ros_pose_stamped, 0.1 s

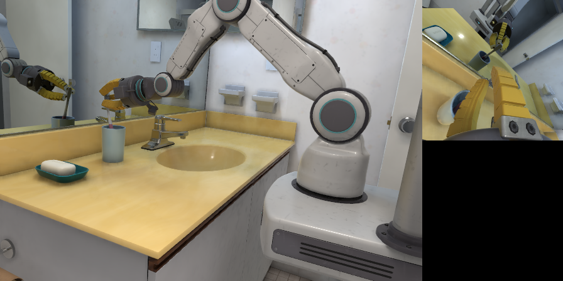R 728 -83 931, 96 -12 -24, 16 -49 86, 16. Camera 71 683 1022, 36 -91 -20, -92 -38 9
pose: {position: {x: 0.7278, y: -0.0829, z: 0.9313}, orientation: {x: 0.700, y: 0.364, z: 0.506, w: 0.349}}
gripper: {position: 0.0160}

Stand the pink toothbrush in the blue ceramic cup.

pose: {position: {x: 0.7277, y: -0.0833, z: 0.9275}, orientation: {x: 0.700, y: 0.364, z: 0.506, w: 0.349}}
gripper: {position: 0.0280}
